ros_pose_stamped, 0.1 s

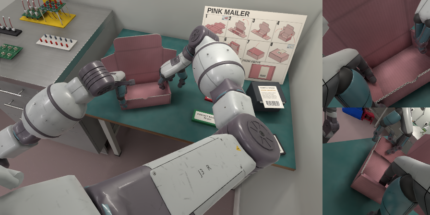R 707 -286 47, 9 0 -100, -33 94 -3, 34, tips 21 20 154, 21 96 154, 8 54 92. L 591 -106 60, -2 -13 -99, -95 -30 6, 35, tips 22 -20 153, 21 -96 155, 9 -54 93. Base. Camera 103 -372 740, 56 12 -82, 21 -98 0
right_pose: {position: {x: 0.7067, y: -0.2857, z: 0.0472}, orientation: {x: -0.169, y: 0.985, z: -0.008, w: 0.042}}
right_gripper: {position: 0.0343}
right_thumb: {thumb_x: 0.0209, thumb_y: 0.0201, thumb_z: 0.1535}
right_index: {index_x: 0.0212, index_y: 0.0961, index_z: 0.1544}
right_middle: {middle_x: 0.0085, middle_y: 0.0536, middle_z: 0.0921}
left_pose: {position: {x: 0.5911, y: -0.1060, z: 0.0596}, orientation: {x: 0.805, y: -0.589, z: 0.031, w: 0.060}}
left_gripper: {position: 0.0345}
left_thumb: {thumb_x: 0.0216, thumb_y: -0.0203, thumb_z: 0.1533}
left_index: {index_x: 0.0211, index_y: -0.0963, index_z: 0.1545}
left_middle: {middle_x: 0.0087, middle_y: -0.0542, middle_z: 0.0932}
base: {forward: 0.0000, left: 0.0000, turn_left: 0.000}

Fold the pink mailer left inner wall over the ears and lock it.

right_pose: {position: {x: 0.7056, y: -0.2882, z: 0.0287}, orientation: {x: -0.167, y: 0.985, z: -0.023, w: 0.031}}
right_gripper: {position: 0.0350}
right_thumb: {thumb_x: 0.0210, thumb_y: 0.0203, thumb_z: 0.1536}
right_index: {index_x: 0.0209, index_y: 0.0954, index_z: 0.1543}
right_middle: {middle_x: 0.0081, middle_y: 0.0549, middle_z: 0.0984}
left_pose: {position: {x: 0.5904, y: -0.1061, z: 0.0506}, orientation: {x: 0.807, y: -0.586, z: 0.033, w: 0.062}}
left_index: {index_x: 0.0196, index_y: -0.0969, index_z: 0.1543}
left_middle: {middle_x: 0.0087, middle_y: -0.0542, middle_z: 0.0933}
base: {forward: -0.0001, left: 0.0001, turn_left: 0.000}
